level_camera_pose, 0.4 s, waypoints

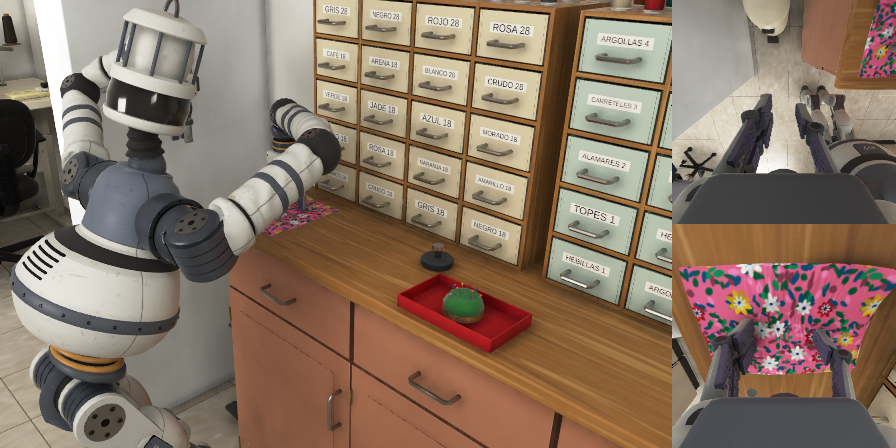R -113 585 1435, 0 100 0, 73 0 68, 74. L -372 432 1544, 0 100 0, 68 0 -73, 30. Camera 1462, 0 40 92, 100 0 0
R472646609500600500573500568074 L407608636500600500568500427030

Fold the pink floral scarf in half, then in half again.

R472647609500600500573500568062
